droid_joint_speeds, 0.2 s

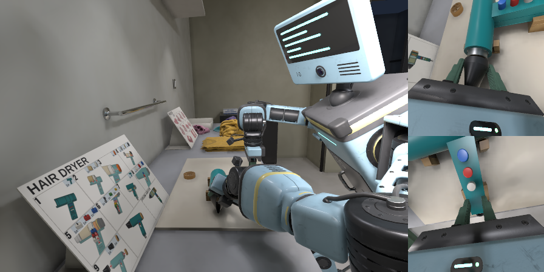R joints 131 19 -91 110 -83 89 -96, 427 -21 79, 0 0 -100, 13 -99 0, 26. L joints 124 59 -100 120 -104 30 -30, 538 133 60, 43 -65 -63, -86 -8 -51, 52. Torso joints 295. Base. Camera 441 748 424, 21 -95 -23, -98 -21 -5

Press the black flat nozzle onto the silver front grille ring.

[0.00, 0.00, 0.00, 0.00, 0.00, 0.00, 0.00, 0.76, 0.00, 0.00, 0.00, 0.00, 0.00, 0.00, 0.00, 0.61, 0.000, 0.000, 0.000, 0.00]
